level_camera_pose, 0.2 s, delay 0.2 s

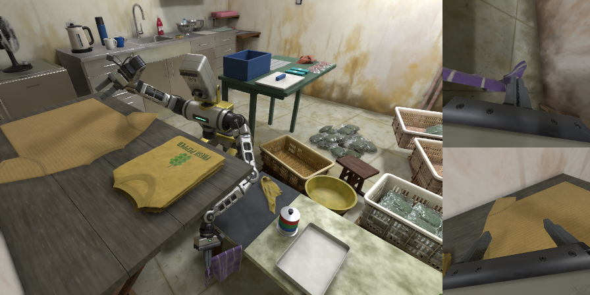R -543 362 978, -75 46 -48, -54 -1 84, 110. L -79 983 539, 0 79 -61, -81 -36 -47, 2. Base. Camera 1003, -1 56 83, 100 2 0
R364591494425546452446499584110 L480746385500579439419464453002 B500500500

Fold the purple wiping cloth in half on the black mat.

L473744383492577436421456457000
